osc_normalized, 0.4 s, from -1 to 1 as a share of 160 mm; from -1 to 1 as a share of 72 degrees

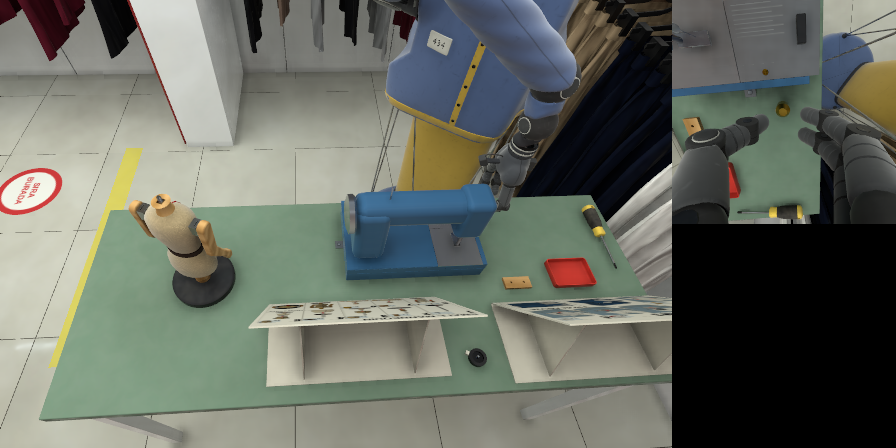R 310 250 109, -1 -1 -100, -88 -47 1, 40, tips 0 -32 177, 15 31 178, -15 31 178. Base. Camera 1094 238 904, -49 -30 -82, -55 83 3

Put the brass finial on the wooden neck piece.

[-0.003, 0.047, -0.213, 0.000, 0.002, 0.002, 0.48, 0.000, 0.000, 0.000, 0.000, 0.000, 0.000, 0.000, 0.000, 0.000, 0.000, 0.000, 0.000]
